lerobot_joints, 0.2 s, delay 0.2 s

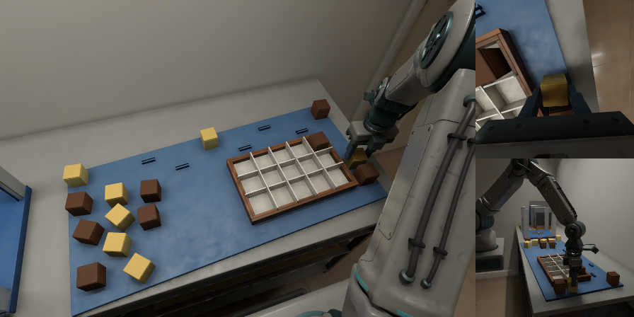R joints 38 43 -3 99 3 38 -31, 461 -346 59, 0 0 -100, -21 -98 0, 48. Torso joints 536. Base. Camera 130 134 696, 54 -18 -82, -31 -95 1
{"j1.pos": 38.4, "j2.pos": 43.4, "j3.pos": -3.2, "j4.pos": 99.3, "j5.pos": 3.5, "j6.pos": 37.7, "j7.pos": -31.3, "grip.pos": 44, "t1.pos": 536.4, "forward.pos": 0.0, "left.pos": 0.0, "turn_left.pos": 0.0}

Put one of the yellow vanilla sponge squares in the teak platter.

{"j1.pos": 38.4, "j2.pos": 43.7, "j3.pos": -3.2, "j4.pos": 99.5, "j5.pos": 3.5, "j6.pos": 37.0, "j7.pos": -31.2, "grip.pos": 38, "t1.pos": 536.4, "forward.pos": 0.0, "left.pos": 0.0, "turn_left.pos": 0.0}
